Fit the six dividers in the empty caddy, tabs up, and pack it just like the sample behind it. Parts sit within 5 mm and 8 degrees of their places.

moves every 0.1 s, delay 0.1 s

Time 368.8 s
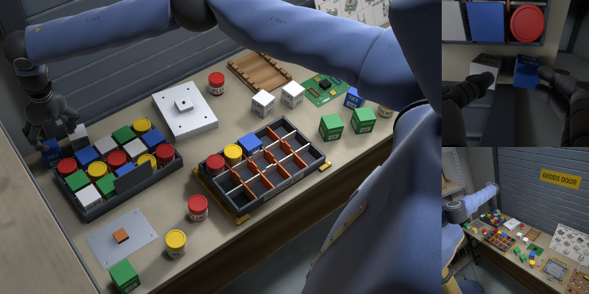C553 R381788480495600508417500444065t500456677i515542678m485543678e489667470

R488509500502507501500
R495507499
R499502500501501501500
hold
hold
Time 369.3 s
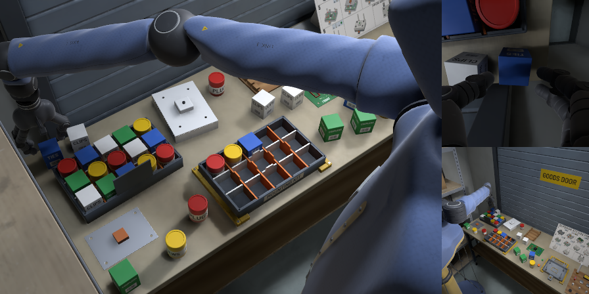C553 R374794480495600509411500454065t500456677i515542678m485543678e481673454

hold
R502500497i500501500
R503501497499500499500
R503503497
R503504496499499499500
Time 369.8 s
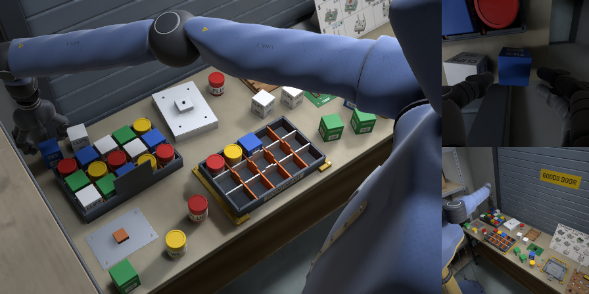C553 R374794480496600508411500454065t500456677i515543678m485543678e480674453

R504504496499499499500
R504503497499500499500
R504502497
R504502496
R505503498t500508500i500492500m500492500
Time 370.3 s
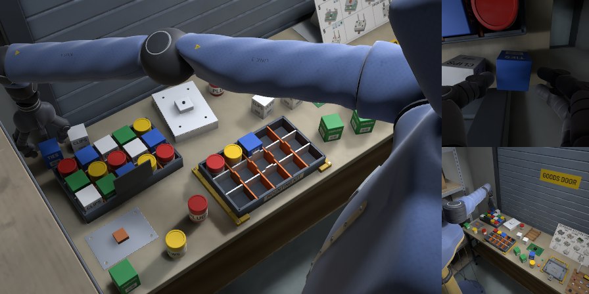C553 R373797479497600506411500453065t500456677i515543678m485543678e477678444

R506504497t500512500i500488500m500488500e498507492
R506502497t500512500i500488500m500488500
Rt500502499i500498499m500498499
Rt500505498i500497498m500497498e499504495
Rt500509497i500494498m500494498
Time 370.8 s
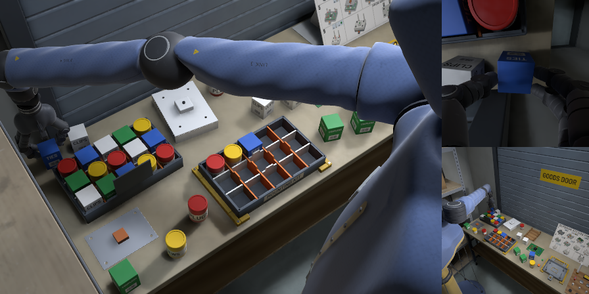C553 R373799479497600506412500453051t500462677i515536679m485536679e476679443

hold
Rt500510498i500492499m500492499
hold
R504497497
R504493497e497505489
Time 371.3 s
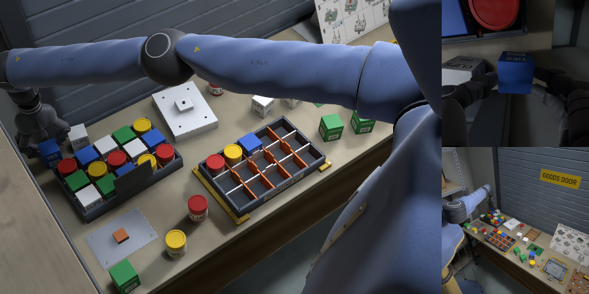C553 R374799479497600506411500453050t500463676i515536678m485536678e477678445

R505487497e500499499
R506478498e503491510
R506467498e506484516
R505457498e506478516
R506451497e504473514
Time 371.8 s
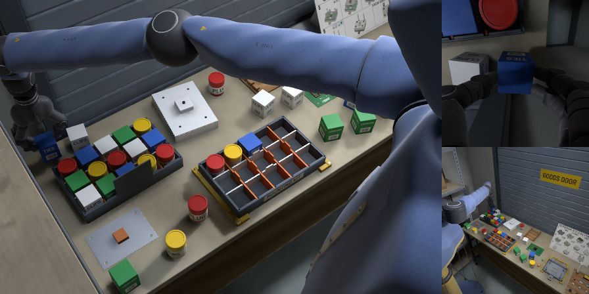C553 R374788479497600507412500453050t500463676i515536678m485536678e480672453

R506449496e505466513
R511453495e508464516
R520460494e514464523
R530470494499499499500e520466530
R540483492e527473536
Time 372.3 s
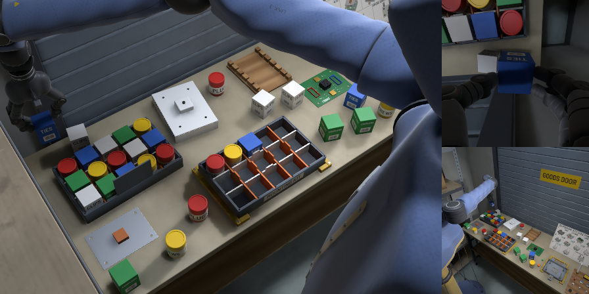C553 R380765478496600507412500453050t500464676i515536678m485536678e488651470

R548492490499499499500e533483539
R553496489499498499500e535492538
R556500488e535496535
R555499488499498499500e533484529
R555499487e533482526
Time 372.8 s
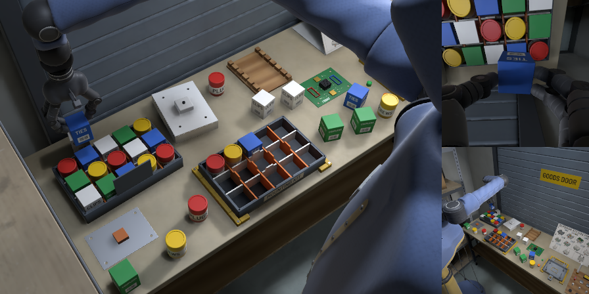C553 R407761473496600507413500451050t500464676i515536678m485536678e508640492

R557500487499498498500e533491525
R557500488e533497524
R556500489499499499500
R555500488500498499500
R555500488e532500519
